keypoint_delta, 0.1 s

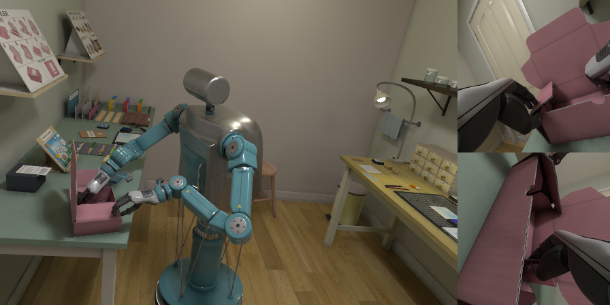R -460 742 1240, -54 84 5, -15 -4 -99, 0, tips 14 41 123, 20 52 125, 3 52 124. L -282 693 1112, -60 79 -11, 57 52 64, 22, tips 16 -37 120, 20 -74 126, 4 -76 124. Base. Camera 1570, 5 34 94, 99 -16 0

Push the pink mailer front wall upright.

R497511500505502509504502500t507534481i499476487m502488495 L497501499495496498500499505t499501503i501505498m500509501 B500500500
